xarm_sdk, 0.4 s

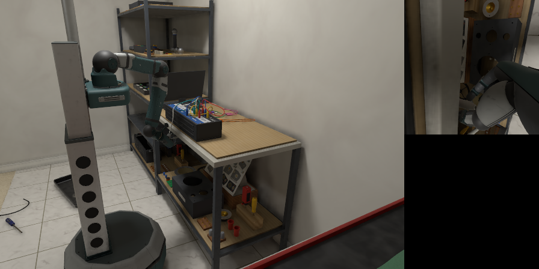R 452 204 711, 70 71 -6, 27 -34 -90, 11, tips 15 28 124, 15 65 125, 6 44 74. Base. Camera -73 -1338 1339, 40 85 -35, 91 -42 0
arm.set_servo_cartesian([451.7, 204.4, 711.4, -93.6, -25.3, -43.0])
arm.set_gripper_position(98)
arm.move_thumb(14.6, 28.1, 124.1)
arm.move_index(15.1, 64.5, 125.0)
arm.move_middle(6.1, 43.7, 74.5)
base.move(0.0, 0.0, 0.0)

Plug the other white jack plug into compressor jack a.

arm.set_servo_cartesian([451.7, 204.6, 711.4, -93.6, -25.4, -43.2])
arm.set_gripper_position(19)
arm.move_thumb(14.7, 35.2, 124.1)
arm.move_index(15.3, 58.1, 125.2)
arm.move_middle(5.7, 43.7, 74.1)
base.move(0.1, 0.0, 0.0)
